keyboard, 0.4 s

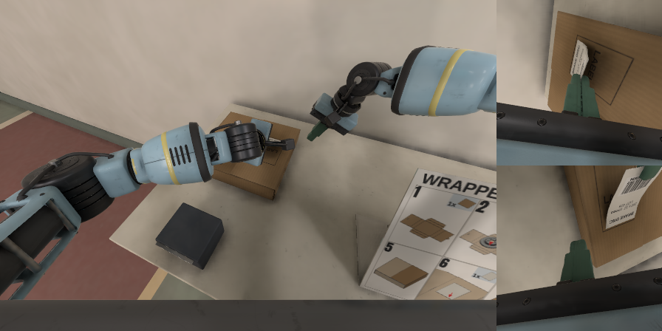R 195 403 455, -34 93 16, -85 -38 38, 0. L 52 414 439, 31 64 70, -25 76 -59, 0. Base. Head 0 50. Camera 537, 0 77 64, 100 0 0

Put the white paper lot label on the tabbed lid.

R> a5 f3 w5 L> f1
